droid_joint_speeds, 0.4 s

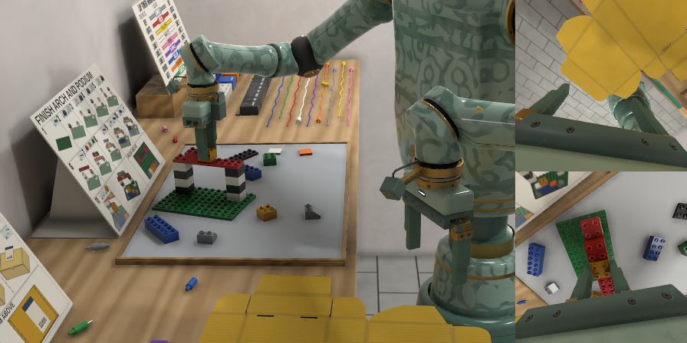R joints 28 47 -19 100 100 -131 113, 437 -388 123, 1 0 -100, -71 -70 -1, 31. L joints 44 75 -54 133 105 -106 88, 318 320 168, 0 0 -100, -1 -100 0, 110. Torso joints 386. Base. Camera 905 1207 736, -32 -87 -37, -93 36 -6

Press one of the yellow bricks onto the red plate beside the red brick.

[-0.04, -0.04, 0.01, -0.04, -0.09, 0.06, -0.08, 0.81, 0.01, -0.01, 0.00, 0.00, 0.01, -0.01, 0.01, 0.00, 0.000, 0.000, 0.000, 0.000]
